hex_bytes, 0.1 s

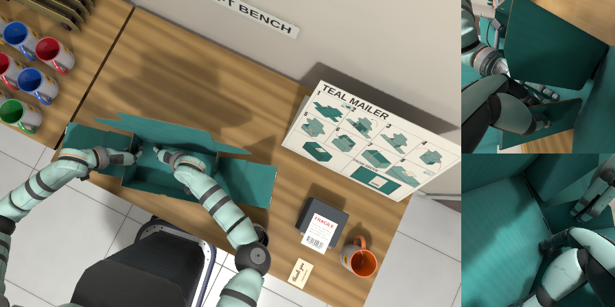R -202 1078 118, 9 94 32, -97 0 26, 81, tips 12 -9 103, 18 90 104, 3 90 105. L -310 1024 125, 16 83 53, -96 0 28, 0, tips 12 -34 104, 17 -43 105, 3 -43 105. Base. Camera 1090, -1 99 11, 100 1 0

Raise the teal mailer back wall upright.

8008008008008008001DC800800800800800800800800800800800800800800800FFF800800800800800800800800800800800800
